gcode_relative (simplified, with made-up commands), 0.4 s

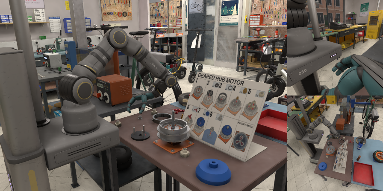R 313 -10 136, -67 -32 -67, -44 90 0, 46, tips 13 10 104, 18 69 105, 3 69 105. Base. Camera -260 -860 520, 57 77 -29, 80 -60 -4

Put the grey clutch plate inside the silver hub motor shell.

G91 G1 X5.4 Y2.9 Z-5.4 A0.0 B0.0 C8.9 S69.5
M100 (thumb) -0.1 -13.9 0.1
M100 (index) 0.5 13.7 0.5
M100 (middle) 0.0 13.3 0.0
